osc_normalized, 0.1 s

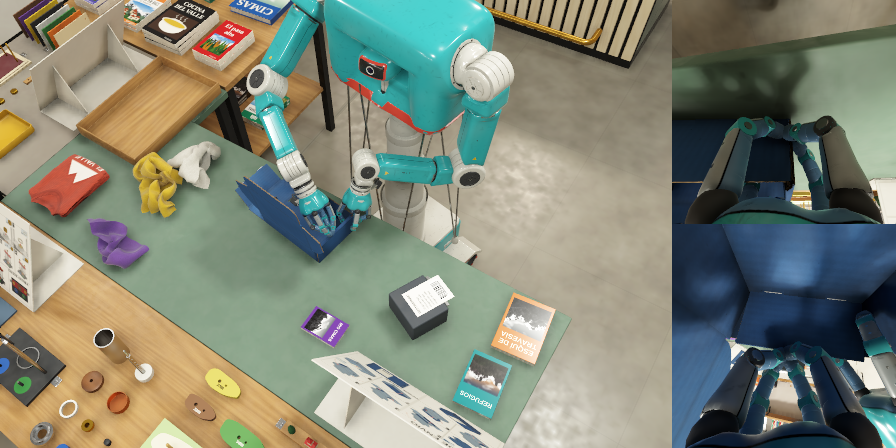R 440 113 85, 8 66 -75, -80 49 35, 0, tips 0 -3 121, 6 0 121, 0 5 124, -6 0 124. L 347 108 27, 34 1 -94, -70 67 -24, 9, tips 0 6 115, 7 0 116, 0 -16 119, -19 0 120. Base. Camera 994 894 1501, -34 -46 -82, -72 69 -8

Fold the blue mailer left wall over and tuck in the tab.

[0.000, 0.000, 0.000, 0.000, 0.000, 0.000, 1.00, 0.000, 0.000, 0.000, 0.000, 0.000, 0.000, 0.000, 0.000, 0.000, 0.000, 0.000, 0.000, 0.000, 0.000, 0.000, 0.000, 0.000, 0.000, 0.77, 0.000, 0.057, 0.019, 0.081, 0.000, 0.031, 0.000, -0.069, 0.038, -0.075, 0.000, 0.038, 0.000, 0.000, 0.000]
